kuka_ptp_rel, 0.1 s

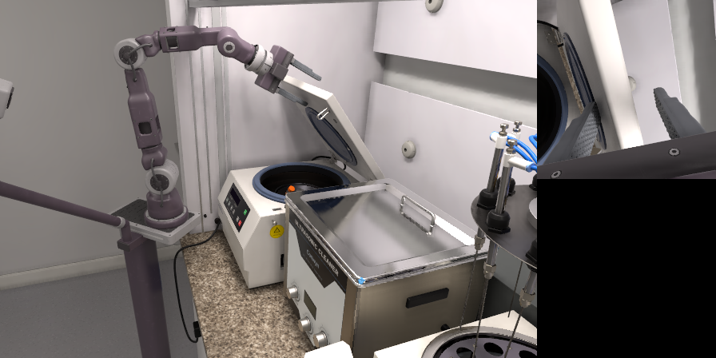R joints -31 -12 2 98 20 35 68, 456 234 508, 61 62 -49, 34 35 87, 66. Camera 820 -766 705, -40 82 -40, 90 44 1

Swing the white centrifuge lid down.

PTP_REL {A1 -1.88, A2 -2.98, A3 -1.88, A4 4.30, A5 -0.55, A6 -0.87, A7 -0.30}
GRIP(65.3)
